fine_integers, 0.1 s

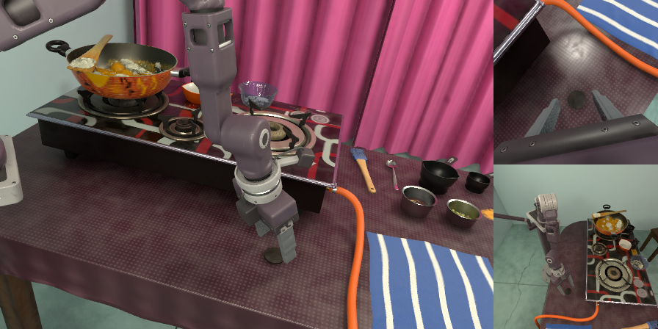R 562 -169 42, 37 3 -93, 8 -100 0, 66. Camera 193 -589 535, 48 71 -52, 86 -50 11
56166,-16938,4248,-30643,-1218,-5873,6591

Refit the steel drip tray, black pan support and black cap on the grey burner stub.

56868,-16885,2648,-30654,-1215,-5898,5591
